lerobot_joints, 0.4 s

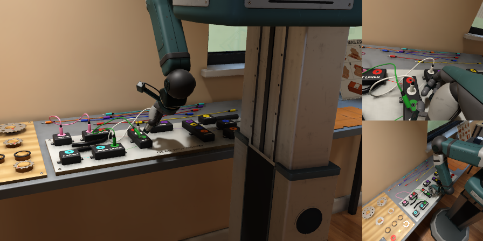R joints 80 88 123 -77 43, 151 -336 55, 45 -19 -87, -40 -92 0, 5, tips 18 33 106, 18 62 108, 7 43 72. Torso joints 897. Base. Camera 347 693 426, -27 -91 -31, -96 28 2
{"j1.pos": 80.4, "j2.pos": 88.3, "j3.pos": 122.7, "j4.pos": -76.6, "j5.pos": 42.8, "grip.pos": 5, "thumb_x.pos": 17.6, "thumb_y.pos": 32.5, "thumb_z.pos": 105.9, "index_x.pos": 18.5, "index_y.pos": 61.6, "index_z.pos": 107.9, "middle_x.pos": 6.6, "middle_y.pos": 43.3, "middle_z.pos": 72.4, "t1.pos": 897.0, "forward.pos": 0.0, "left.pos": 0.0, "turn_left.pos": 0.0}

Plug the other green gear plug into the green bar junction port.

{"j1.pos": 81.0, "j2.pos": 87.3, "j3.pos": 124.5, "j4.pos": -77.8, "j5.pos": 43.5, "grip.pos": 7, "thumb_x.pos": 17.6, "thumb_y.pos": 31.0, "thumb_z.pos": 106.3, "index_x.pos": 18.4, "index_y.pos": 62.8, "index_z.pos": 108.4, "middle_x.pos": 6.6, "middle_y.pos": 43.5, "middle_z.pos": 73.9, "t1.pos": 897.1, "forward.pos": 0.0, "left.pos": 0.0, "turn_left.pos": 0.0}
